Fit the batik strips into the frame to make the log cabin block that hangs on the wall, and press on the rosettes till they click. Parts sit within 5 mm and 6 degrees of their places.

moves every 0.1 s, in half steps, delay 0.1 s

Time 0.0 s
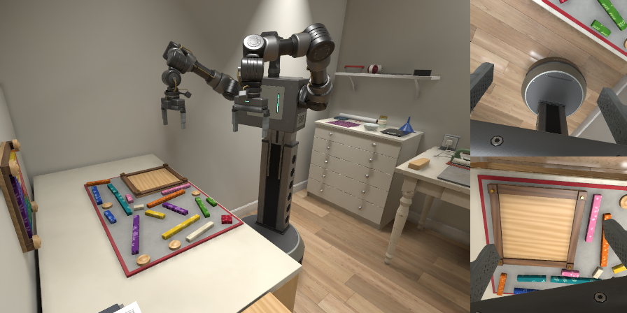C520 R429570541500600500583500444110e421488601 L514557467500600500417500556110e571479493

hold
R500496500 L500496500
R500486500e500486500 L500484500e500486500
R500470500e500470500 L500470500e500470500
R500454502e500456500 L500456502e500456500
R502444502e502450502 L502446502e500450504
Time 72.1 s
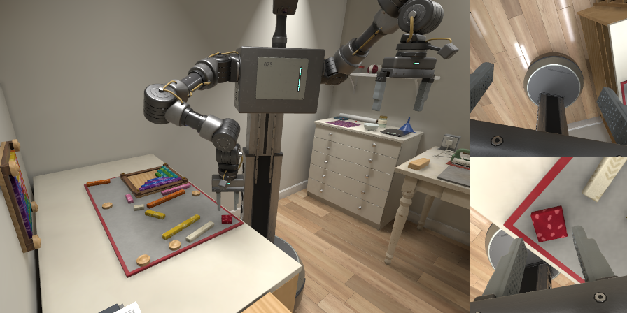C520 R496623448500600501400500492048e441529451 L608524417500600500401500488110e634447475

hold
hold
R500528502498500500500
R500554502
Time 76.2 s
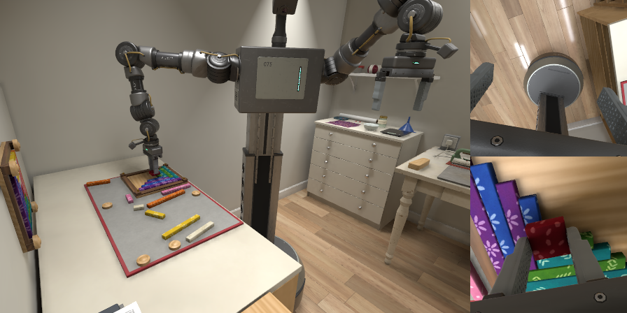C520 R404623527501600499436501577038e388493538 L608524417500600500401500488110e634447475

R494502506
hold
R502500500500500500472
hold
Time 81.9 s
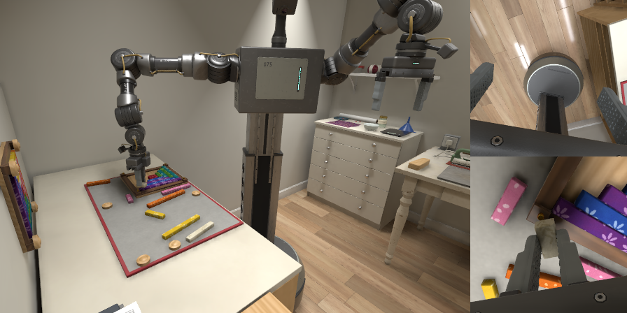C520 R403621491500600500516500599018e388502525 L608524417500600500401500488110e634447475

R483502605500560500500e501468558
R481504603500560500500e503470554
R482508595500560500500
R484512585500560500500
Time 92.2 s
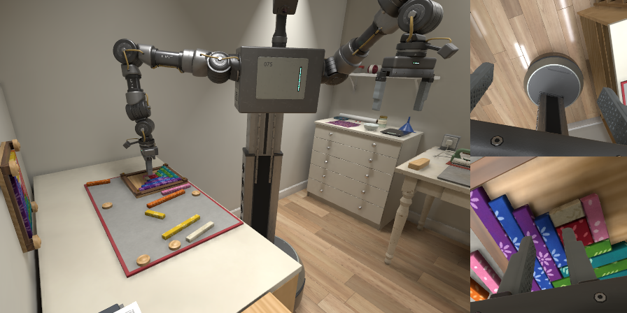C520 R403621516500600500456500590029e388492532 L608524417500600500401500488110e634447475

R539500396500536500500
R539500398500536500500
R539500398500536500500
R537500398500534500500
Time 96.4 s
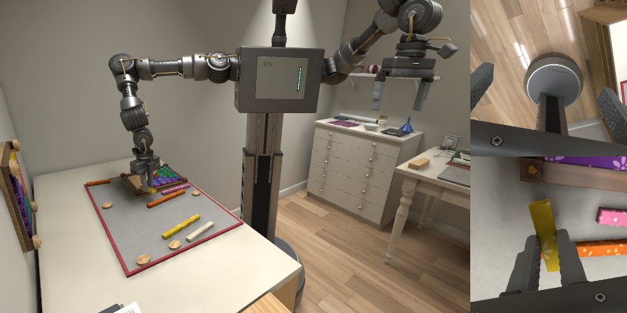C520 R412621483500600500555500584018e388505518 L608524417500600500401500488110e634446475

R449500601500522500500
R451502600500524500500
R449504603500524500500
R452506594500522500500
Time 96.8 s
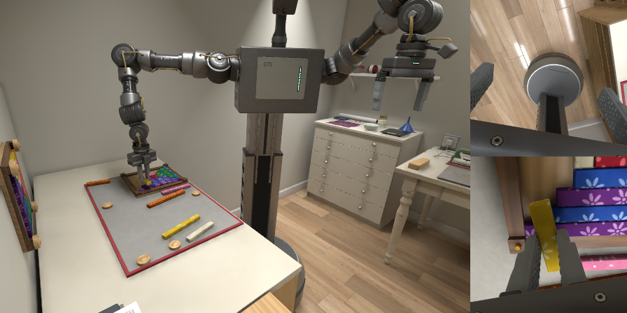C520 R403621501500600500566500575018e388496529 L608524417500600500401500488110e634447475

R460508582500522500500
R475508555500518500500
R485504527
hold
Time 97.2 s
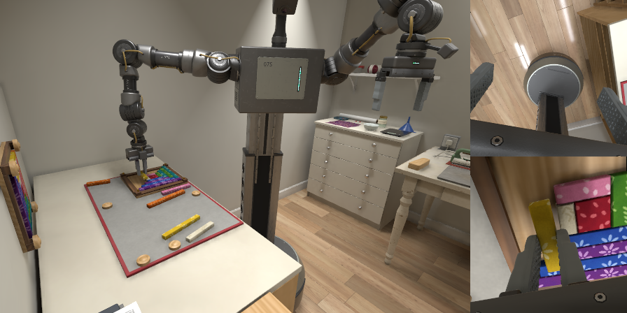C520 R393623520500600500578500563018e388492532 L608524417500600500401500488110e634447475

R500500500
hold
R502502500
R502512500
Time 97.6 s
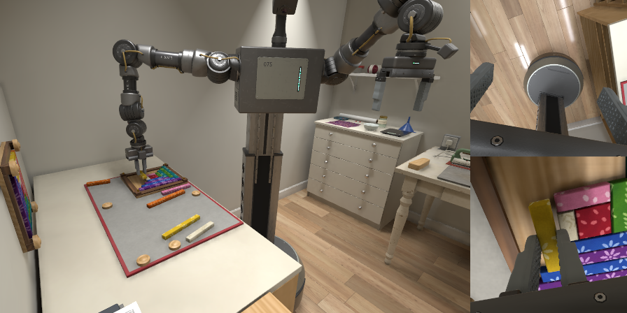C520 R392623520500600500578500562018e388492532 L608524417500600500401500488110e634447475

R500522500
R500528500
R502528500
R504520502
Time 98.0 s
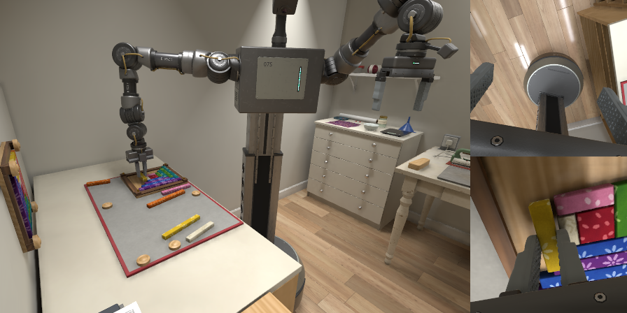C520 R392627520500600500578500562018e388495530 L608524417500600500401500488110e634447475

R506510500
R506502500
hold
hold
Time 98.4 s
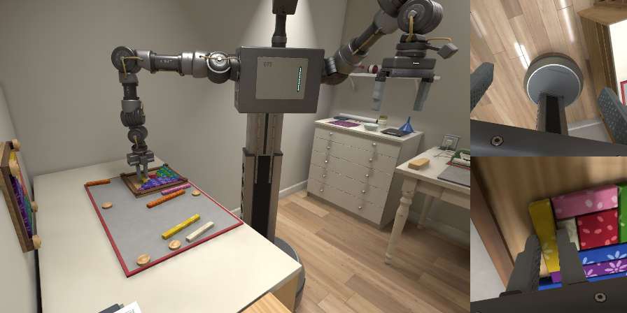C520 R393630520500600500578500562018e387497528 L608524417500600500401500488110e634447475

hold
R500500500502500500511
hold
R500500500500500500500
hold
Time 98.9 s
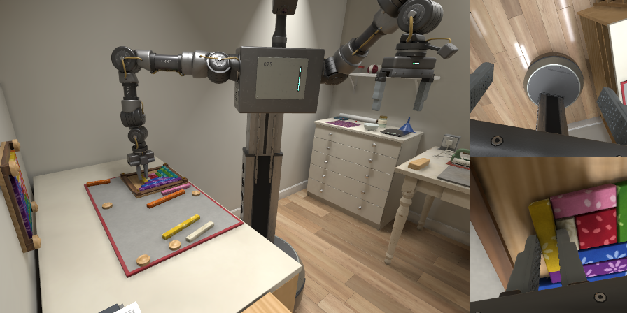C520 R393630520500600501578499562022e387498528 L608524417500600500401500488110e634447475

R500496500
R492472500500494500500
R480450499500486500500
R456452498500466500500e504458536
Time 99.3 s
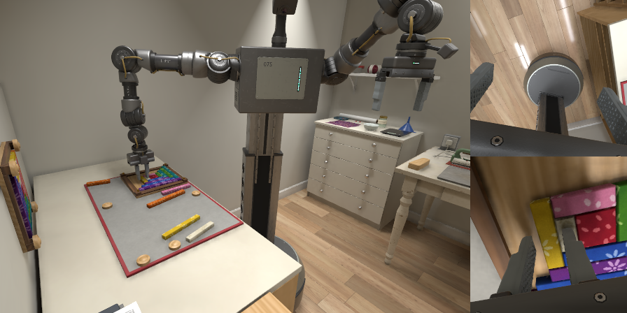C520 R393628520500600500577500563029e388496529 L608524417500600500401500488110e634447475

R434472497500450500500e503478518
R418490496500440500500
R412498494500438500500
R410500492500438500500
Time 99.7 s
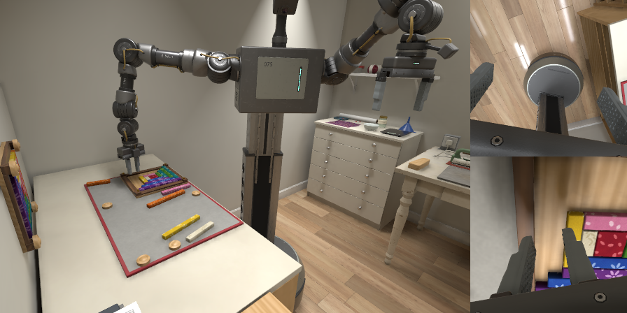C520 R381621520500600500555500583029e388490533 L608524417500600500401500488110e634447475

R410500494500438500500
R412498496498438502500
R412498496498436502500
R412502496500436502500
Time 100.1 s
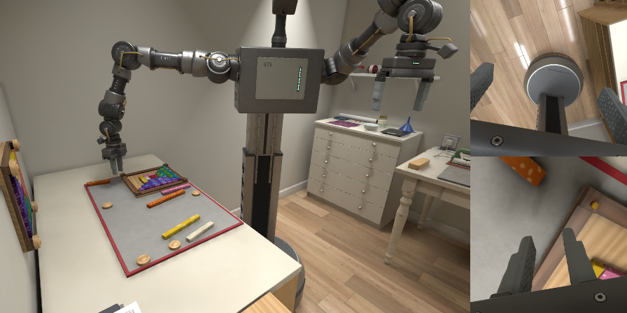C520 R363621518500600500515500599029e388494529 L608524417500600500401500488110e634447475

R412506494500436500500
R422510494500438500500
R436510495500442500500
R464508498500462502500
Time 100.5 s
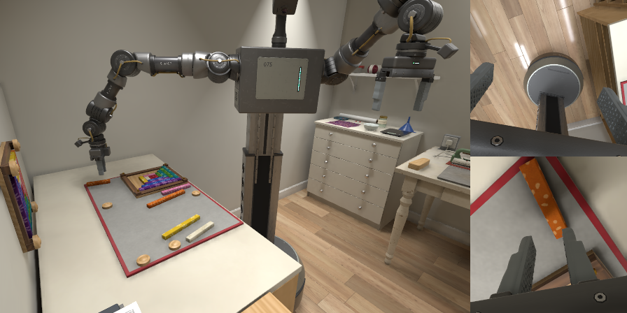C520 R346622517501600500472500596029e388502524 L608524417500600500401500488110e634447475

R486502501500484502500
hold
hold
hold
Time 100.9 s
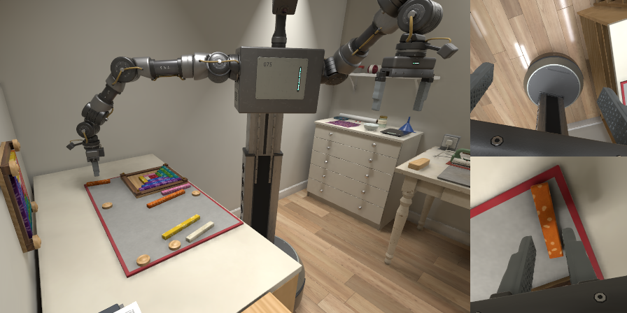C520 R341624516500600500456500590029e388506522 L608524417500600500401500488110e634447475

R500528500
R500552500
R502556500
R498536500
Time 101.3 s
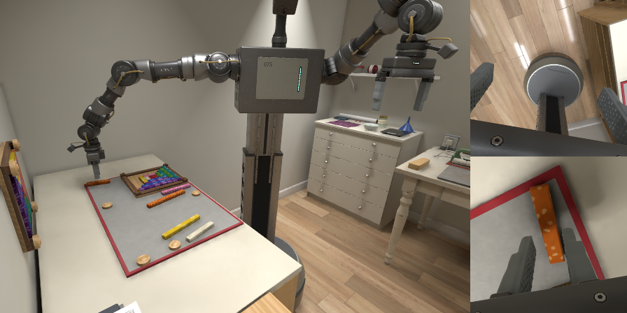C520 R342628516500600500456500590029e388511521 L608524417500600500401500488110e634447475

R500518502
hold
hold
hold
